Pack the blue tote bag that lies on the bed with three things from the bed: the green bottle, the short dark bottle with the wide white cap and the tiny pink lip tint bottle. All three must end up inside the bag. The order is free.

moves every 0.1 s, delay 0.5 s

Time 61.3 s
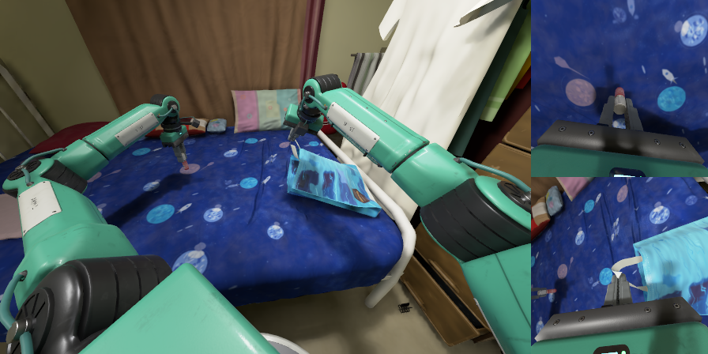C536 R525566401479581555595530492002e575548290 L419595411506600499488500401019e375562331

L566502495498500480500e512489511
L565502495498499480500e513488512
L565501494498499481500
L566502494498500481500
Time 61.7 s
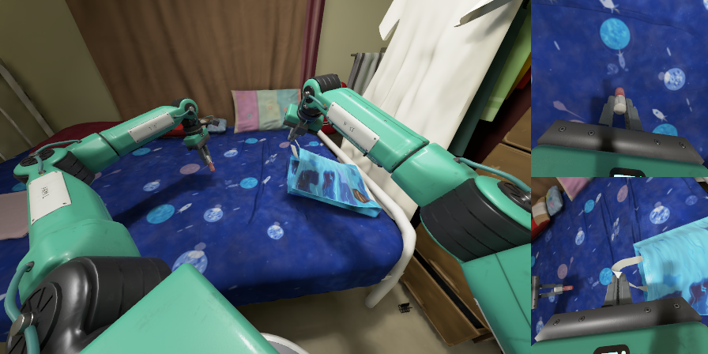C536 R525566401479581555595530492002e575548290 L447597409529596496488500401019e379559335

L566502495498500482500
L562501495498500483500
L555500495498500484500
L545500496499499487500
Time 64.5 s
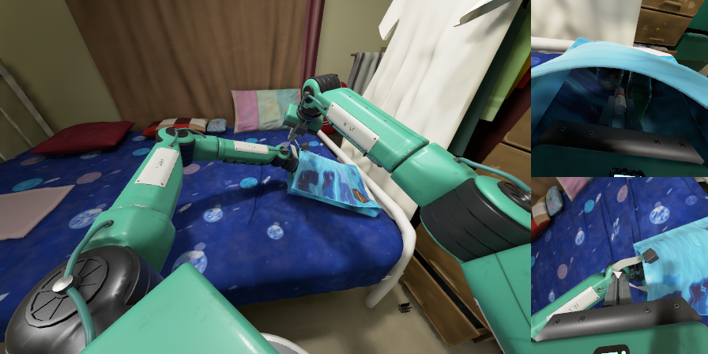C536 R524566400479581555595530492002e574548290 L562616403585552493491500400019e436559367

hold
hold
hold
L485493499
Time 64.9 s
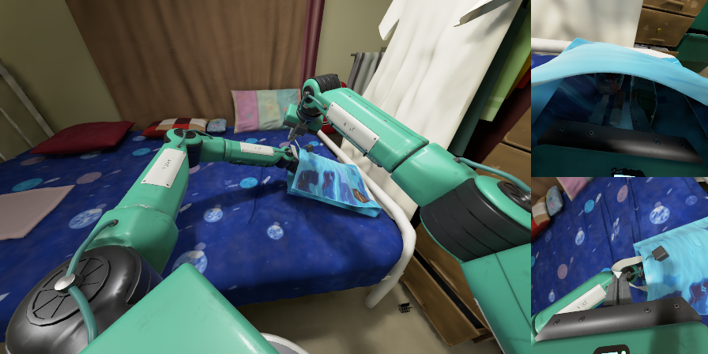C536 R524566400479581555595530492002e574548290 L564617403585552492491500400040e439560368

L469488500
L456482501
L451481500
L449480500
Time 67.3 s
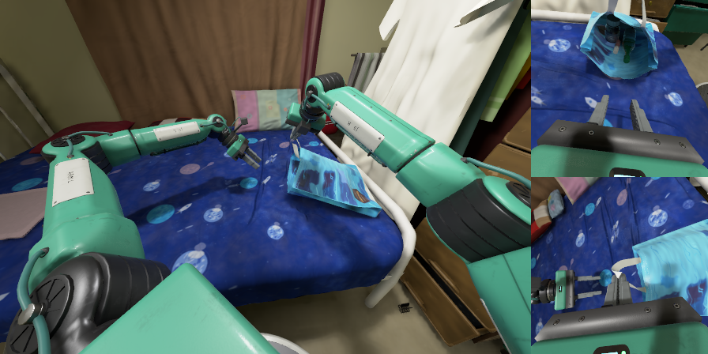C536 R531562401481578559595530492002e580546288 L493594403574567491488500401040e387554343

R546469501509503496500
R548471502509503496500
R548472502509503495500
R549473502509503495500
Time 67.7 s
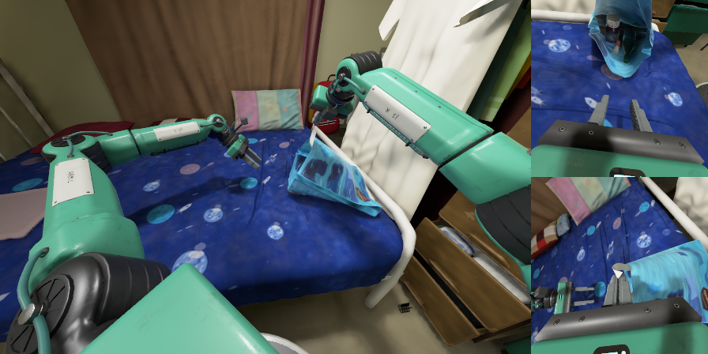C536 R548547401485571569596527493002e591541284 L493594403574567491488500401040e387554343

R548473502508503495500
R543467503508503495500
R536459504509504494500
R523454505509504493500
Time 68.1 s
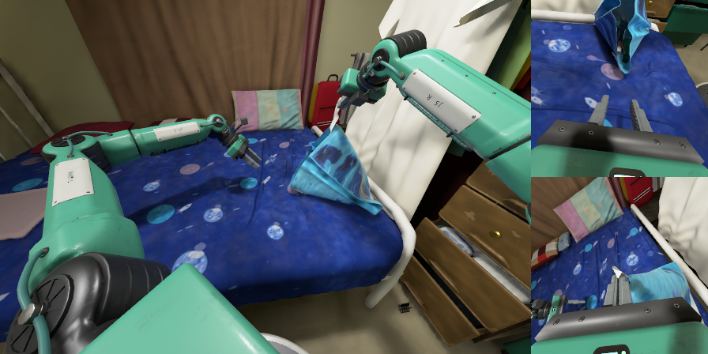C536 R566537402491564577597523493002e598538280 L493594403574567491488500401040e387554343

R512456505507505495500
R501470498502508504500
R497485489498511514500
R495494484496514521500
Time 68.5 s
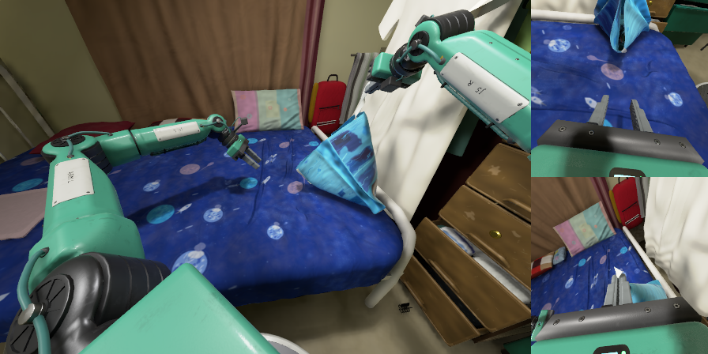C536 R586522404500553585598515491002e602533275 L493594403574567491488500401040e387554343

R495497483495516524500
R493496483494519526500
R494496483494521527500
R494497483495522528500e493497503
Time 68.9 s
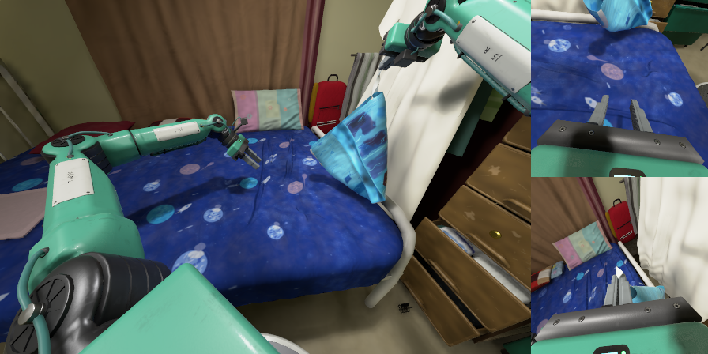C536 R588510404507551586596521480002e598525275 L493594403574567491488500401040e387554343

R495498483496524529500
R495499483496526529500
R494499483496526528500
R494500483495526526500
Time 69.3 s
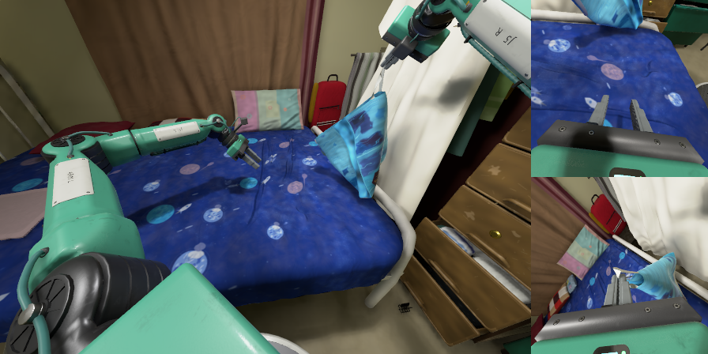C536 R586509398508559580578547458002e597523274 L493594403574567491488500401040e387554343

R495501483495526525500
R494502483495525523500
R494502483495524521500
R495502483495522517500
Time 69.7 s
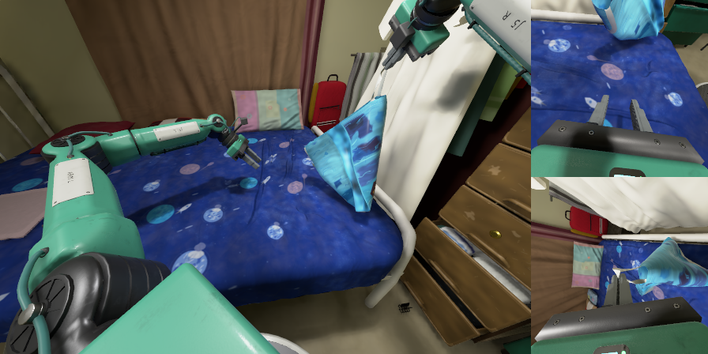C536 R584509391508569572527568432002e595521274 L493594403574567491488500401040e387554343

R495502484495519514500
R497501489497512509500
hold
hold
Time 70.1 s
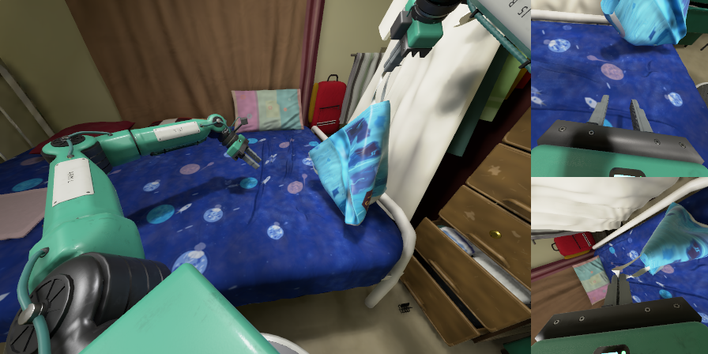C536 R581511386508576565484565426002e595520274 L493594403574567491488500401040e387554343

hold
hold
hold
hold
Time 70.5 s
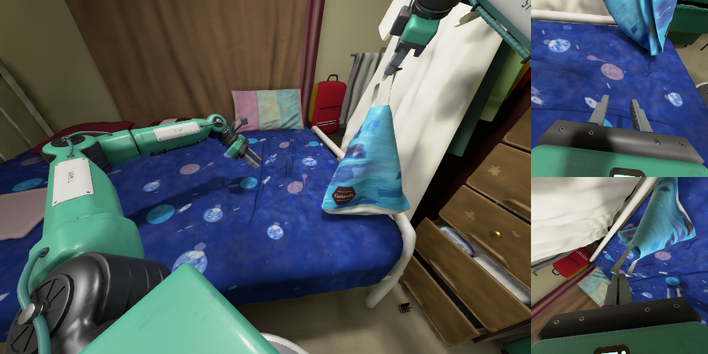C536 R580512381508581558457556429002e594519274 L493594403574567491488500401040e387554343

hold
hold
hold
hold
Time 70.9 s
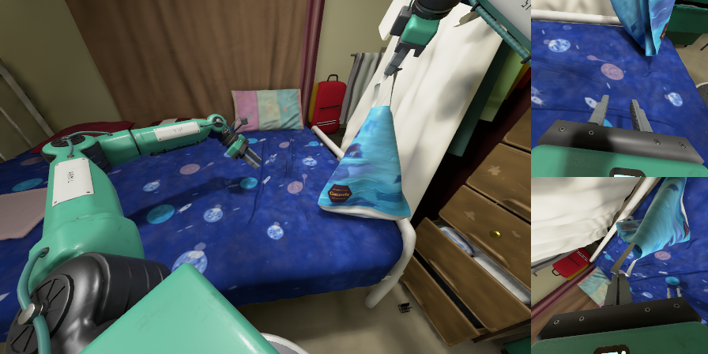C536 R580512381508581558457556429002e594519274 L493594403574567491488500401040e387554343

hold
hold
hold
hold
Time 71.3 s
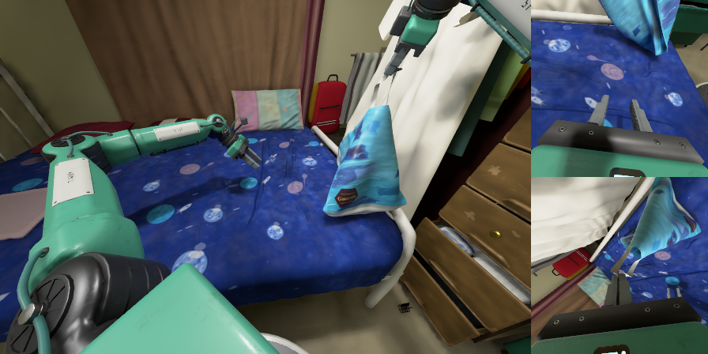C536 R580512381508581558457556429002e594519274 L493594403574567491488500401040e387554343

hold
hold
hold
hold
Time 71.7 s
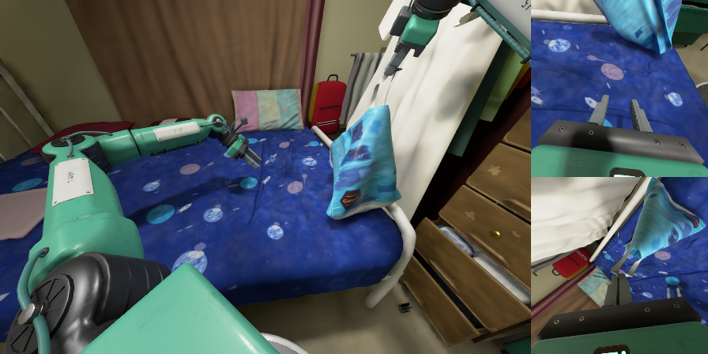C536 R580512381508581558457556429002e594519274 L493594403574567491488500401040e387554343

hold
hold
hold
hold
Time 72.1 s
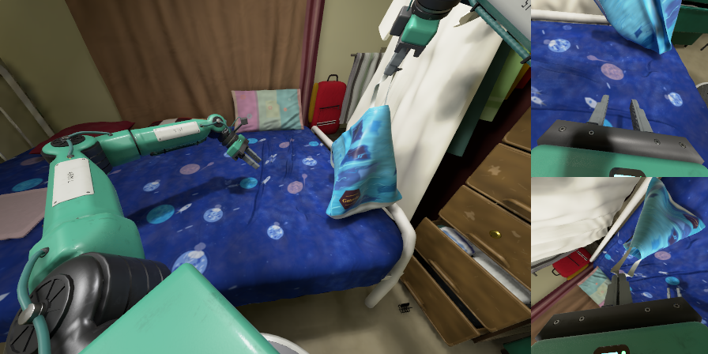C536 R580512381508581558457556429002e594519274 L493594403574567491488500401040e387554343

R500498498500501501500
R499498499501505503500
R498498499502508506500
R498499500502510507500
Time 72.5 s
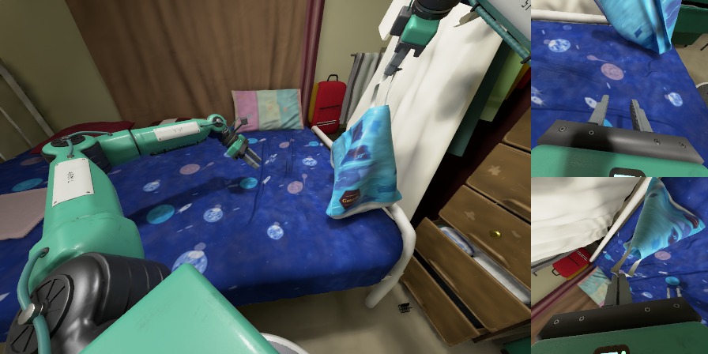C536 R580512381508581558457556429002e594519274 L493594403574567491488500401040e387554343

R499499500502510508500
R498498501503510508500
R498498500503510508500
R498498500502511507500
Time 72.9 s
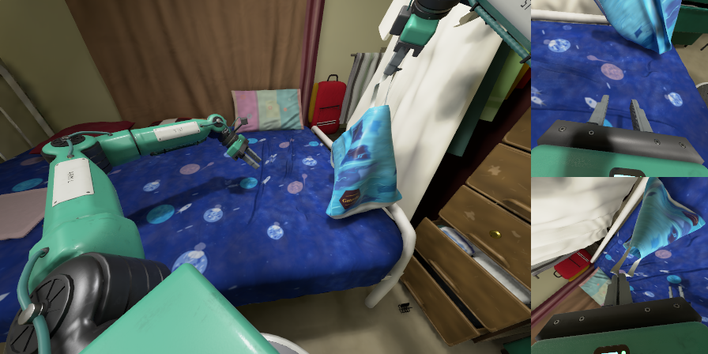C536 R579512381508581559450554432002e594519274 L493594403574567491488500401040e387554343

R498498501502511507500
R497498501502510508500
R497499501503510508500
R498499500503510508500
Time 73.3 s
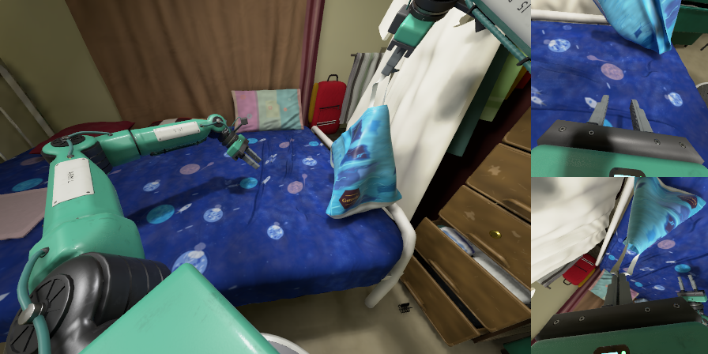C536 R579512382508580560435550442002e594520274 L493594403574567491488500401040e387554343

R498498500502510508500
R498498500502510508500
R498498500502510508500e496505504
R499498500502510508500
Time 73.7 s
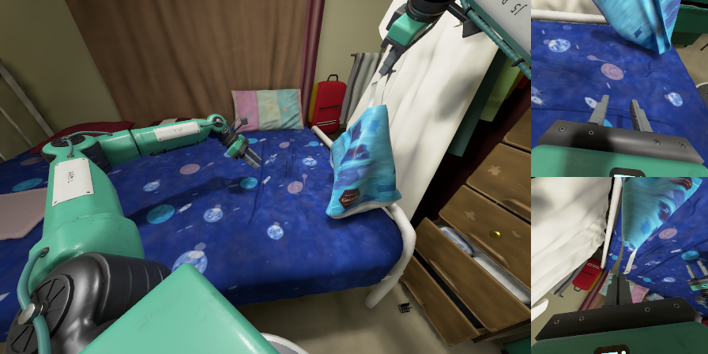C536 R578512383508579561422543454002e593520275 L493594403574567491488500401040e387554343

R499499500502509507500
R499498499502506504500
hold
hold
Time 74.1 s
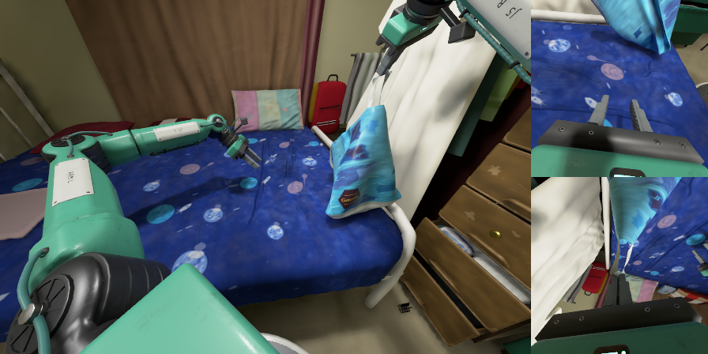C536 R577512384508578562412534468002e593521276 L493594403574567491488500401040e387554343

hold
R504480498505500499500
R508465497509500499500
R506470496
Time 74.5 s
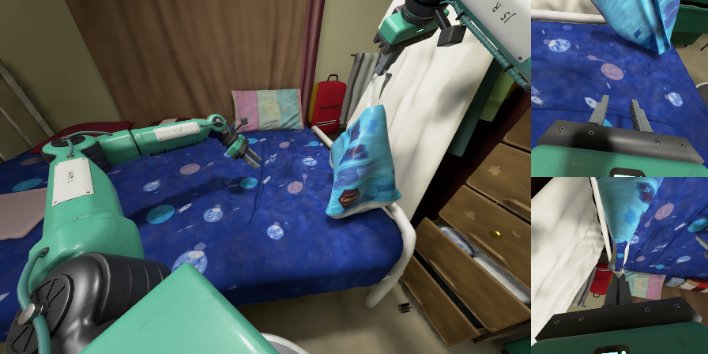C536 R576512384508578563407529476002e593522276 L493594403574567491488500401040e387554343

R503488498503500500500
R500497500
R500502498
R499520497
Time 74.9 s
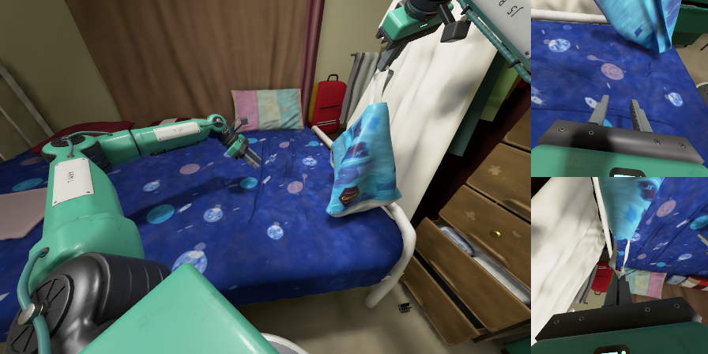C536 R578506384508574567407531478002e593519274 L493594403574567491488500401040e387554343

R500539498
R501533499
R500512498
L499498499
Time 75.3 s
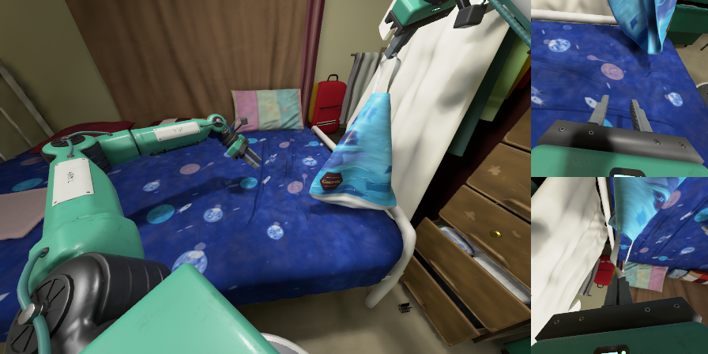C536 R579503384508572569407531479002e593518274 L493594403574567491488500401040e387554343

hold
hold
hold
R500499499
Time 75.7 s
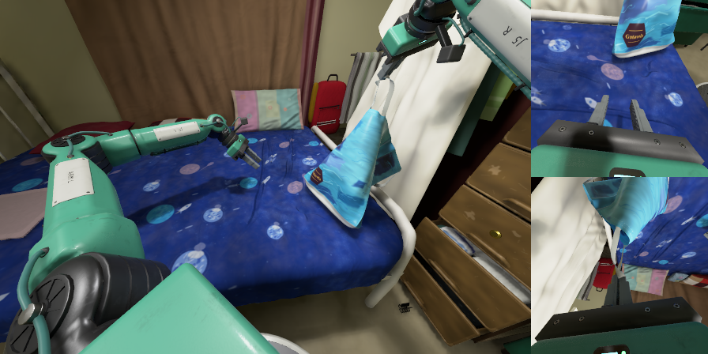C536 R579515384509572569407531479002e601527274 L493594403574567491488500401040e387554343

hold
R501499499
hold
hold
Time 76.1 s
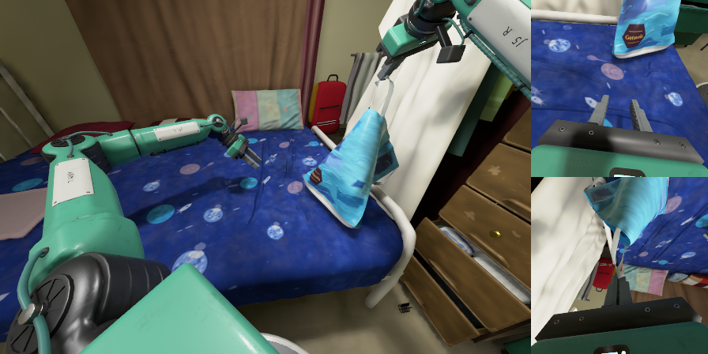C536 R579515384508572569407531479002e601527274 L493594403574567491488500401040e387554343

hold
R501498501503485500500
R503494503506469500500
R506477503507463502500
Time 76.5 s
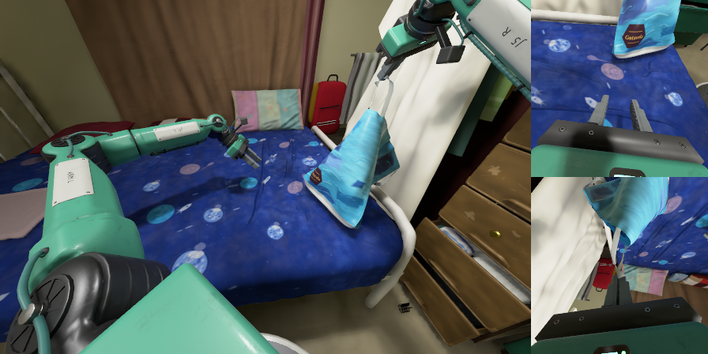C536 R579515384509572569407531479002e601527274 L493594403574567491488500401040e387554343

R504458502507465502500
R499463500506476501500
R499483498503490500500
R501497498501498500500
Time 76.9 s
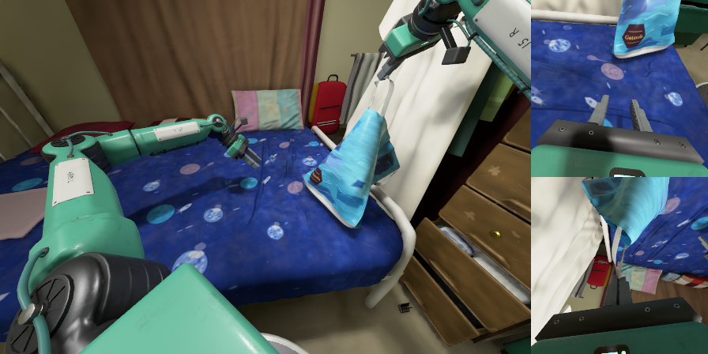C536 R579515385499570571412532467002e602528274 L493594403574567491488500401040e387554343

R500500498
R500517498
R500539498
R502537498e520536501
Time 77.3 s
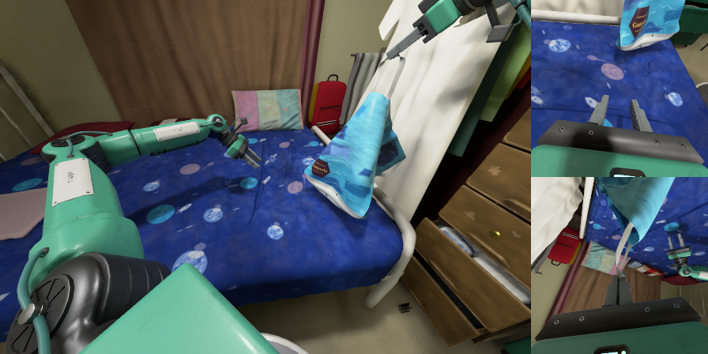C536 R580503386468564570431535436002e599525274 L493594403574567491488500401040e387554343

R501516498
R498500498
hold
hold
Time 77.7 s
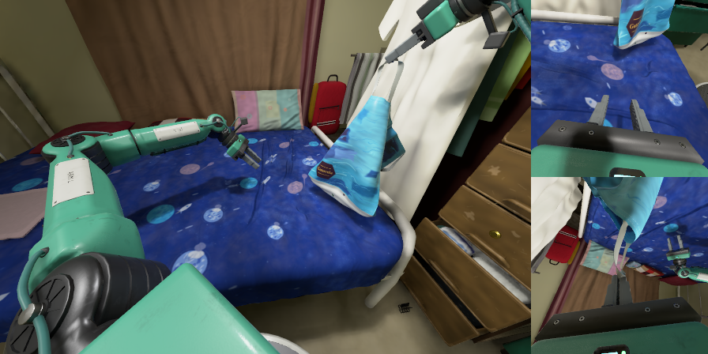C536 R580511386468564570431535436002e604532274 L493594403574567491488500401040e387554343

hold
hold
hold
hold
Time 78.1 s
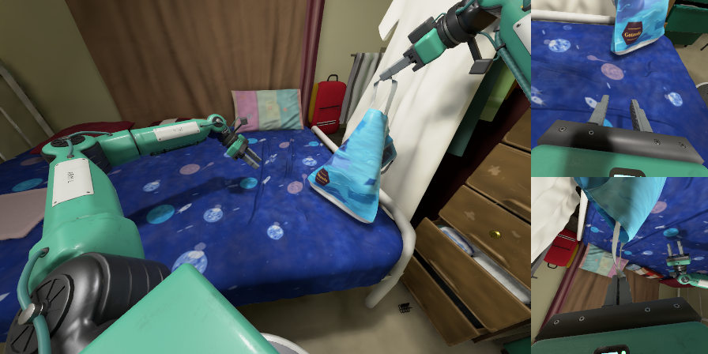C536 R580515386468564570431535436002e606536274 L493594403574567491488500401040e387555343

hold
R501515502
R503531506501500500500
R507542512505502497500
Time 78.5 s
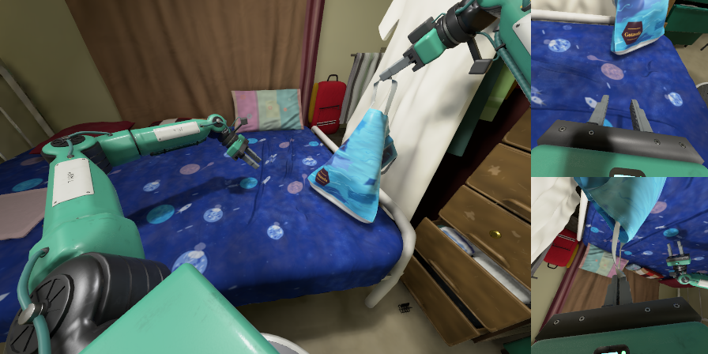C536 R580515386468564569431535436002e606536274 L493594403574567491488500401040e387554343

R509540517509505494500
R512536525510510495500
R515532531509513498500
R517530534508515499500
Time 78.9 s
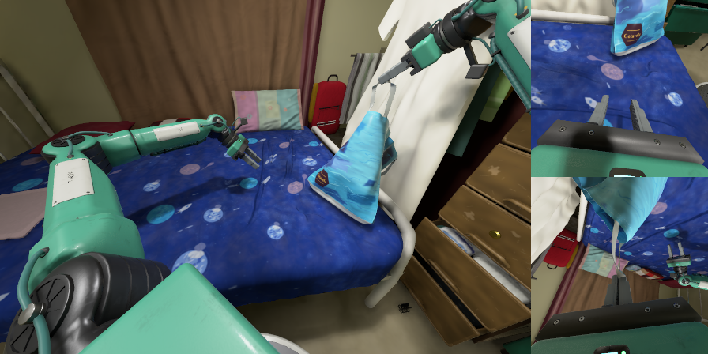C536 R580520387468564570431535436002e607537274 L493594404574567491488500401040e387554343

R519528535508516499500
R518528534508517498500
R518531531508517497500
R518534528508517497500e482519512
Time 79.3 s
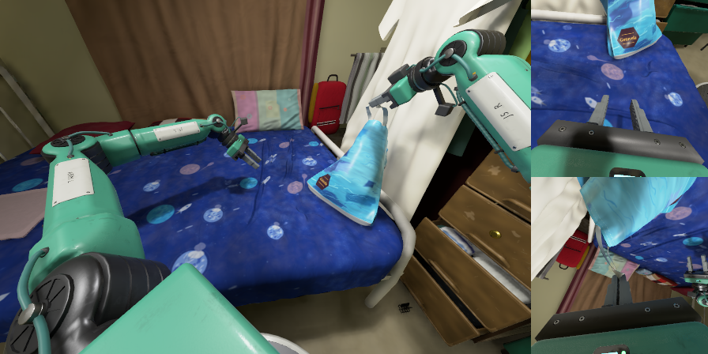C536 R585538398481556580427547450002e611552274 L493594404574567491488500401040e387554343

R518536525508517497500
R515538523506514503500
R512540520504510509500
R510542515503508512500
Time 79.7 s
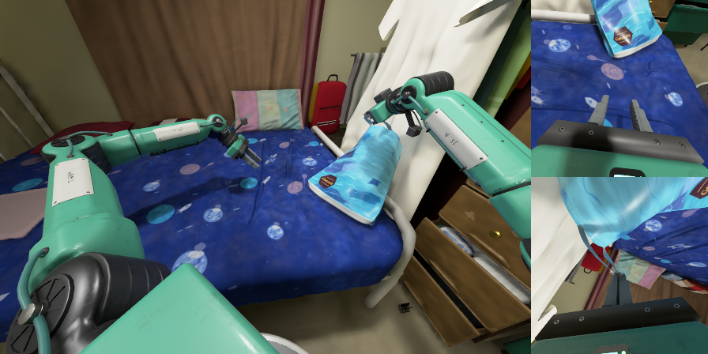C536 R592549411499549587420552470002e607556277 L493594403574567491488500401040e387554343

R507546509503507513500
R503546504503506513500
R502545501503506513500e494521501
R500540500503506513500e494518501
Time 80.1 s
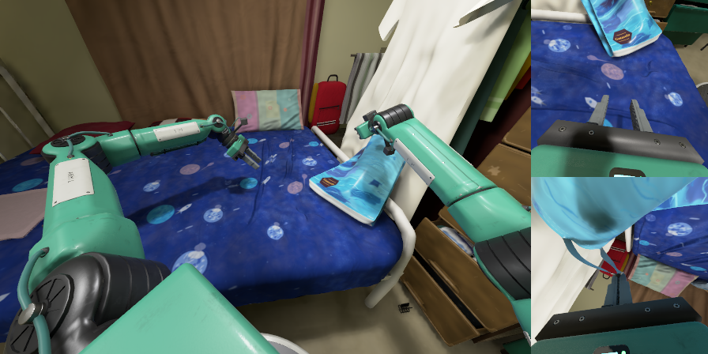C536 R599567423517541590414551494001e597565283 L493594403574567491488500401040e387555343

R501532499502506512500e493515501
R500517499501504508500e492509501
R500505499e495501501
Re497498501
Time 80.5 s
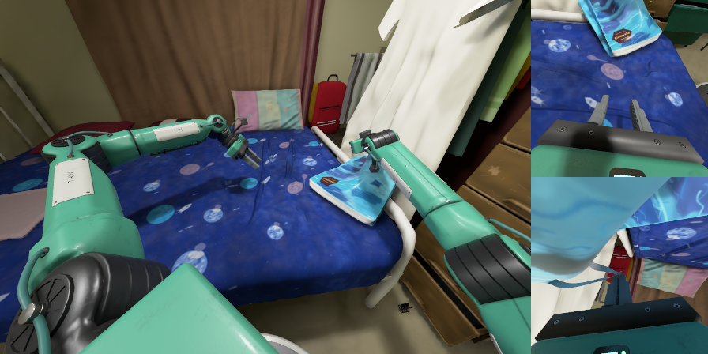C536 R601585426518541590407536502001e593572284 L493594403574567491488500401040e387554343

R501498498
hold
hold
R500477495499497492500
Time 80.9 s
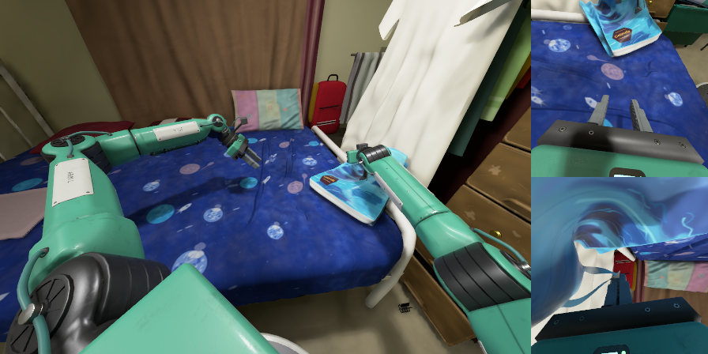C536 R601596426518541589403523509001e592578284 L493594403574567491488500401040e387554343

R500456492497493485500
R499442490497491481500
R498443488496491481500
R494444484496490482500
R490447479496489486500
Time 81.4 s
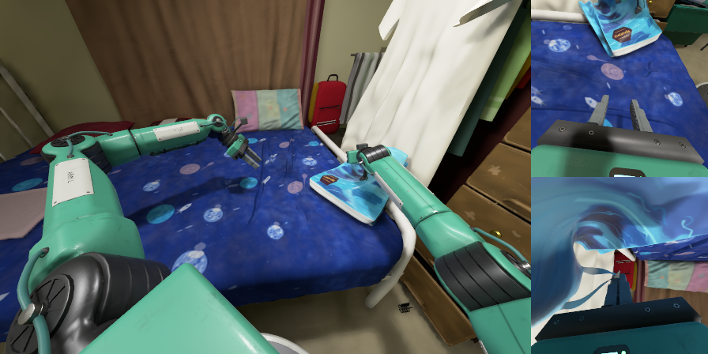C536 R601595426518541589403524509001e593577283 L493594403574567491488500401040e387554343

R486450474495485491500
R482451470494481497500
R480455467494479500500
R477458463494478500500
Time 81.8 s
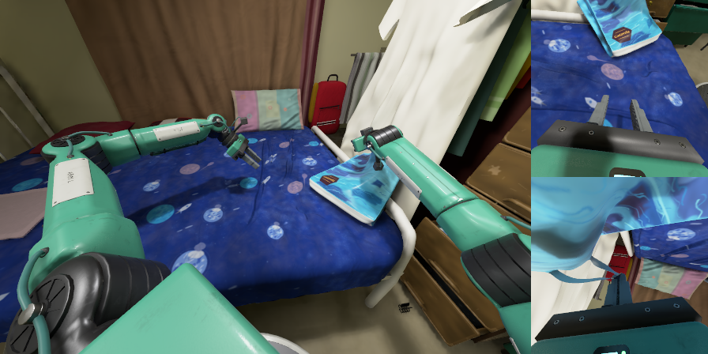C536 R601575423519540590411546498001e599568282 L493594403574567491488500401040e387554343

R476461459494478499500
R475463457493478498500
R476463458493479498500
R478462460494479498500
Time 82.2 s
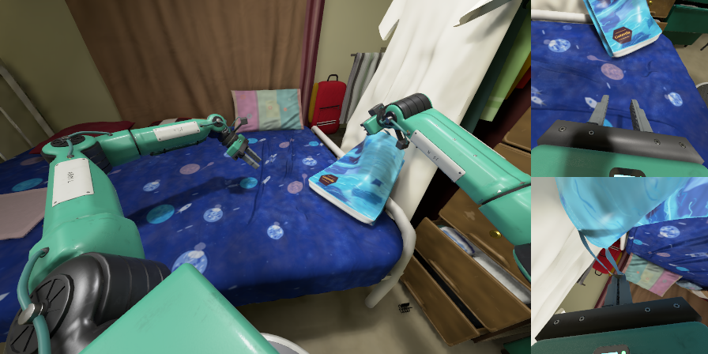C536 R594552411503546589422557473001e610556275 L493594403574567491488500401040e387554343

R484457468494478498500
R489450477495480498500
R493438488497487499500
R497434495499495499500
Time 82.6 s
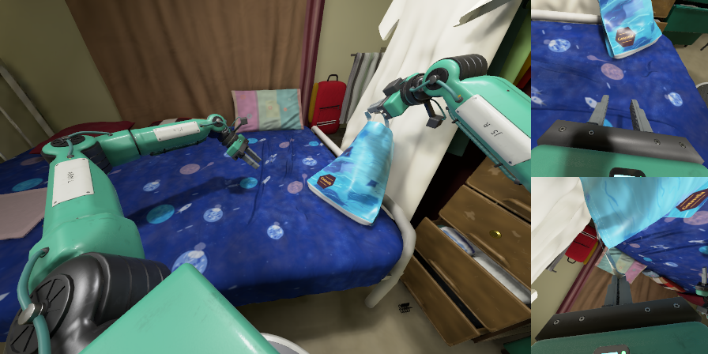C536 R584536395478554581437555446001e616549270 L493594403574567491488500401040e386554343

R499454498
R500481498
hold
R502503499
